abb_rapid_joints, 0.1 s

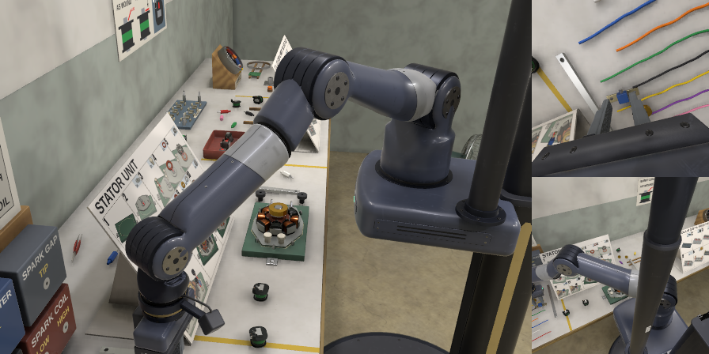R joints -57 79 35 0 66 59, 410 544 848, -1 0 -100, 3 100 0, 32. Torso joints 587. Base. Camera 148 1086 1483, 19 -87 -46, -97 -22 2
MoveAbsJ [-57.1,79.3,35.2,0.2,65.7,58.9], vmax, fine, tool0;
g_MoveTo 31.9;
Set_torso [587.0];
Set_base [0.0,0.0,0.0];

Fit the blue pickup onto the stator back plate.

MoveAbsJ [-57.1,79.7,35.1,0.2,64.9,59.4], vmax, fine, tool0;
Set_base [-0.1,0.0,0.0];
